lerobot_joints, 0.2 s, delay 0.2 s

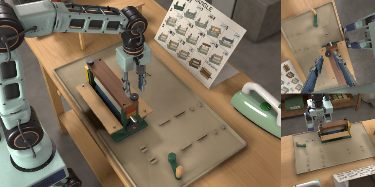R joints 6 2 0 111 0 67 88, 412 -40 259, 1 0 -100, -100 8 -1, 41. Torso joints 368. Base. Camera -9 -695 1112, 37 55 -75, 83 -56 0
{"j1.pos": 6.4, "j2.pos": 1.7, "j3.pos": 0.4, "j4.pos": 110.8, "j5.pos": 0.1, "j6.pos": 66.8, "j7.pos": 88.3, "grip.pos": 30, "t1.pos": 367.6, "forward.pos": 0.0, "left.pos": 0.0, "turn_left.pos": 0.0}

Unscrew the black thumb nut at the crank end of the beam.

{"j1.pos": 6.3, "j2.pos": 2.0, "j3.pos": 0.5, "j4.pos": 110.9, "j5.pos": 0.2, "j6.pos": 66.9, "j7.pos": 89.0, "grip.pos": 30, "t1.pos": 367.6, "forward.pos": -0.1, "left.pos": 0.1, "turn_left.pos": 0.0}
